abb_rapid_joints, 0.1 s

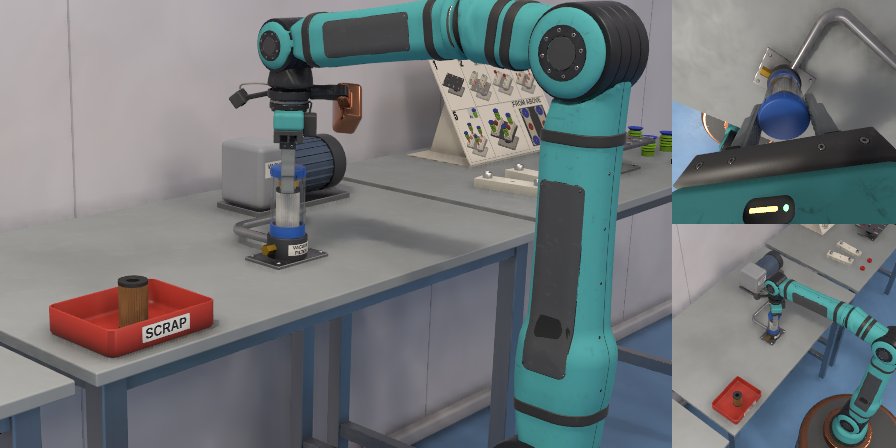R joints -7 -6 105 0 81 133, 590 65 131, 0 0 -100, 80 -60 0, 57. Camera -866 1120 530, 76 -60 -25, -62 -79 2
MoveAbsJ [-6.9,-6.0,104.8,0.3,81.1,133.5], vmax, fine, tool0;
g_MoveTo 57.2;

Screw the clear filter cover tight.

MoveAbsJ [-7.1,-6.1,104.9,-0.2,80.8,138.2], vmax, fine, tool0;
g_MoveTo 49.3;
